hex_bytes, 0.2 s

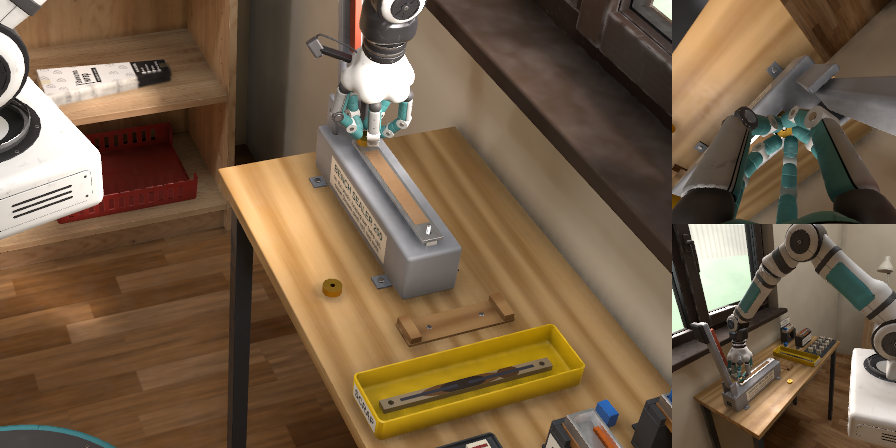R 116 936 1363, -5 99 13, 97 2 26, 16, tips 0 -15 143, 13 -11 144, 17 6 143, -1 16 143, -16 5 143. Base. Camera 1051, 5 63 77, 100 -7 0

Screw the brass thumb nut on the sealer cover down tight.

800800800800800800EC08007528468D37C687388189F86C7818B48787347C786C800800800
